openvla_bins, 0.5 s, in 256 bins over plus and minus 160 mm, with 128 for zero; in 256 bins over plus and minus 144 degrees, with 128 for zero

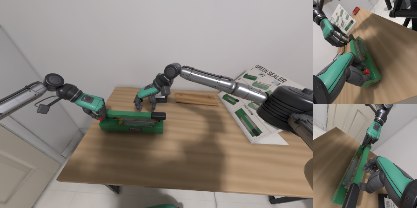R -50 24 502, -3 76 65, -99 -11 9, 42, tips 14 18 125, 21 75 125, 4 75 125, -12 76 122, -28 78 109. L -272 69 510, -2 67 74, -100 -3 1, 5, tips 15 -32 124, 16 -60 126, 7 -45 62, -10 -43 56, -22 -42 51. Base. Head -10 33. Camera 491, 2 -76 -66

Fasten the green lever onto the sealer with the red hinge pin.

128 128 128 128 128 128 116 128 126 128 128 130 128 128 130 128 128 130 128 128 130 128 128 126 129 128 128 128 0 128 130 129 128 126 130 128 128 128 128 128 128 128 128 128 128 128 128 128 128
